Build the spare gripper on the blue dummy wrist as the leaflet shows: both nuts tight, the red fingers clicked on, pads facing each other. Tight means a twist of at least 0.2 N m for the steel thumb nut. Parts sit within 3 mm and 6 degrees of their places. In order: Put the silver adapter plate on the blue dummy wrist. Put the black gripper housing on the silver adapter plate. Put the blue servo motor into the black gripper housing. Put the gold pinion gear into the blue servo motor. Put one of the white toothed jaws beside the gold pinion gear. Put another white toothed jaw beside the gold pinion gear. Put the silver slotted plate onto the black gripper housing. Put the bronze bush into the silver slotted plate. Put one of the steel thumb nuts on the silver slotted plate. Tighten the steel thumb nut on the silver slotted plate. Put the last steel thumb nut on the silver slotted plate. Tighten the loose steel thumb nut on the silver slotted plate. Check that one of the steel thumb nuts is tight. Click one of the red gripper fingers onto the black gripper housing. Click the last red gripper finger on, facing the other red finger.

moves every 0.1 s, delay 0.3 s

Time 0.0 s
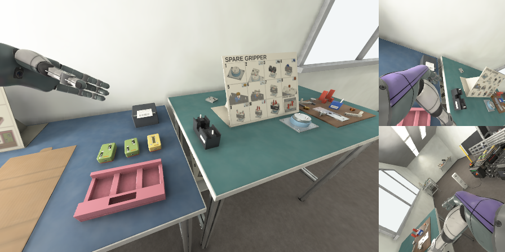C537 R640529274518521596597513479096t515488623i521606624m504606625r487607622e603588212 L452523315589544508527462411096t515512623i521394624m504394625r487393622e382551255 E510537

hold
R500498500e499499504 L500498500
R500492499e497495510 L500492499e498489496
R500484499e495489515 L500484499e496479493
R500478500e495483516 L500478499e496473493
R500473500501500500500e498477517 L500473500501500500500e496467493
R500472500e500476516 L500471500e495466493
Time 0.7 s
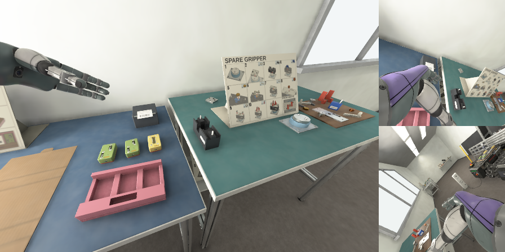C537 R640528275518521596597513479096t515488623i521606624m504606625r487607622e603589214 L452522315589544508527463411096t515512623i521394624m504394625r487393622e382551255 E510537

R500475500e500477513 L500474500e497469494
R500479500e498479510 L500478500e498475496
R500479500e497480509 L500480500e498477496
R500480500e496480508 L499480500e499477496
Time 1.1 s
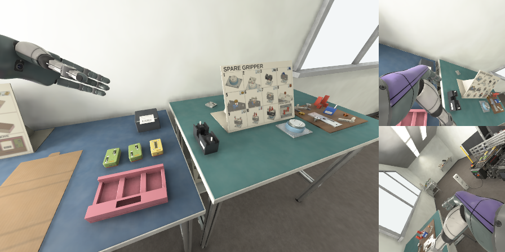C537 R640526276518520596597513479096t515488623i521606624m504606625r487607622e602589223 L453520317589544509527463411096t515512623i521394624m504394625r487393622e380547254 E510537

R500480500e494480508 L500480500e499477496
R500480500e493480509 L500480500e499476496
R500478500e493478511 L500478500e498474495
R500480500e491479512 L500480501e499475495
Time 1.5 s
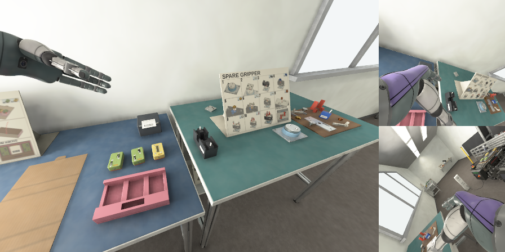C537 R641526278518520596597514479096t515488623i521606624m504606625r487607622e602589229 L453520319589544509527463411096t515512623i521394624m504394625r487393622e379545254 E510537

R500486501499500500500e485484511 L500487501499500500500e500482496
R500494502e486491511
Re491498508 L500500501
hold
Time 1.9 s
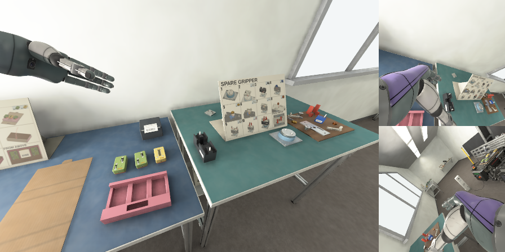C537 R641527281518520596597514479096t515488623i521606624m504606625r487607622e599590236 L454521322589544508526463411096t515512623i521394624m504394625r487393622e379544254 E510537

hold
R500499499
hold
E503512
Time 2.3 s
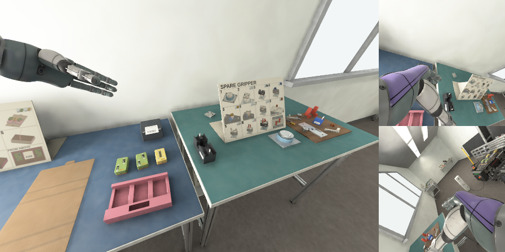C537 R641529282518521596597513479096t515488623i521606624m504606625r487607622e595591240 L454524323589544508526462411096t515512623i521394624m504394625r487393622e380545255 E510537

E508538
E515568
E519587
E519585
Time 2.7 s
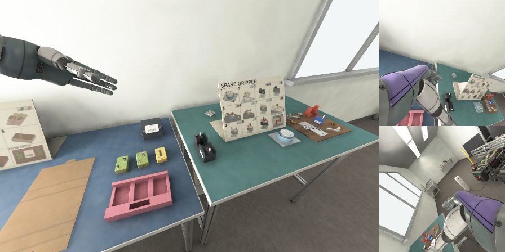C538 R641529281518521596597513478096t515488623i521606624m504606625r487607622e595590239 L454523323590544508526463411096t515512623i521394624m504394625r487393622e380544256 E510538

E513560
hold
hold
hold
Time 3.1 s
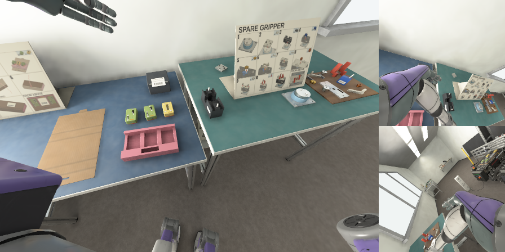C557 R645522275525521594595513472096t515488623i521606624m504606625r487607622e596583237 L461516330590544501520463409096t515512623i521394624m504394625r487393622e382537268 E514557

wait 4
B501499500
B503496501
B505492501
B507488502
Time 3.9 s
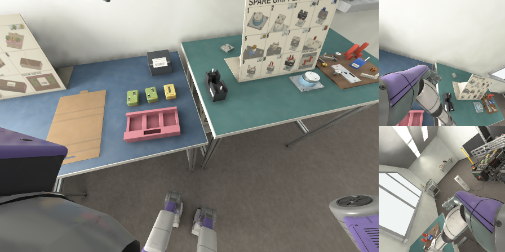C561 R645521274527521594595513470096t515488623i521606624m504606625r487607622e596582237 L463515332590544500518463409096t515512623i521394624m504394625r487393622e383536271 E515561

B510484502
B512481502
B514478503
B516476503
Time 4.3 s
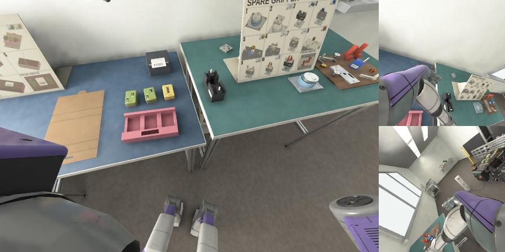C561 R645520274527521594595513470096t515488623i521606624m504606625r487607622e596582237 L463515332590544500518463409096t515512623i521394624m504394625r487393622e383536271 E515561

B518473504
B520470504
B521468504
B522466504
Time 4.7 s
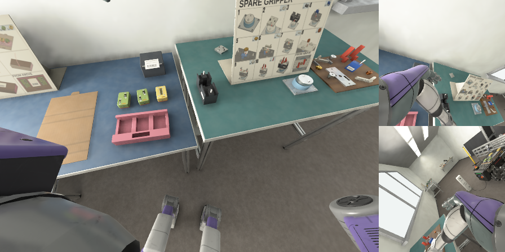C561 R645520274527521594595513470096t515488623i521606624m504606625r487607622e596582237 L463515332590544500518463409096t515512623i521394624m504394625r487393622e383536271 E515561

B523465505
B524462506
B525462505
B526461505
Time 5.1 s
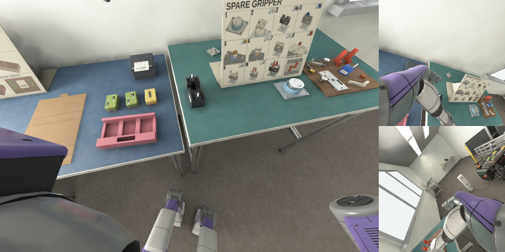C561 R645521274527521594595513470096t515488623i521606624m504606625r487607622e596582237 L463515332590544500518463409096t515512623i521394624m504394625r487393622e383536271 E515561

B527460505
B527459506
B526460506
B526459506
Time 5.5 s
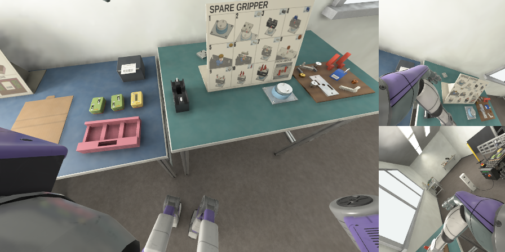C561 R645520275527521594595513470096t515488623i521606624m504606625r487607622e596582237 L463515332590544500518463409096t515512623i521394624m504394625r487393622e383536271 E515561

B525460505
R500500500 B525461505
B525462505
B524464505
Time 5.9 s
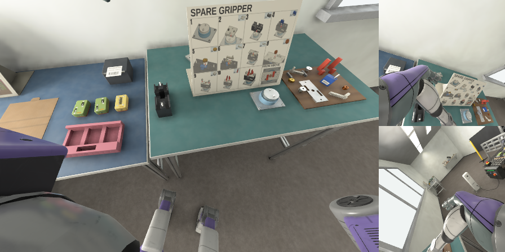C561 R645521274527521594595513470096t515488623i521606624m504606625r487607622e596582237 L463515332590544500518463409096t515512623i521394624m504394625r487393622e383536271 E515561

B523466505
B521468504
B519470504
B518472504
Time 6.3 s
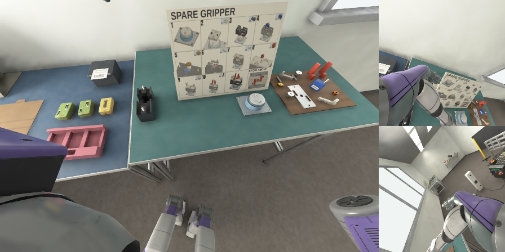C561 R645521274527521594595513470096t515488623i521606624m504606625r487607622e596582236 L463515332590544500518463409096t515512623i521394624m504394625r487393622e383536271 E515561

B516476504
B514479503
B512482502
B510485502
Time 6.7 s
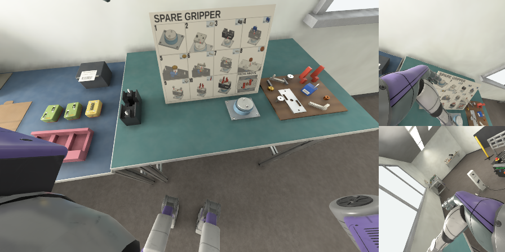C561 R645521275527521594595513470096t515488623i521606624m504606625r487607622e596582237 L463515332590544500518463409096t515512623i521394624m504394625r487393622e382536271 E515561

B508488502
B505491501
B503495500
B503497501
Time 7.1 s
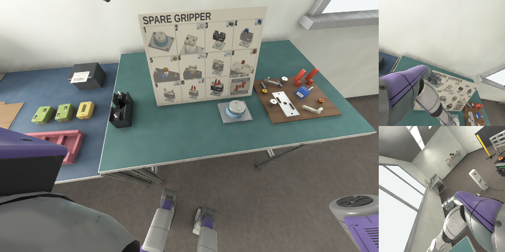C561 R645521274527521594595513470096t515488623i521606624m504606625r487607622e596582237 L463515332590544500518463409096t515512623i521394624m504394625r487393622e383536271 E515561

B512495503
B527490507
B541484510
B550480512
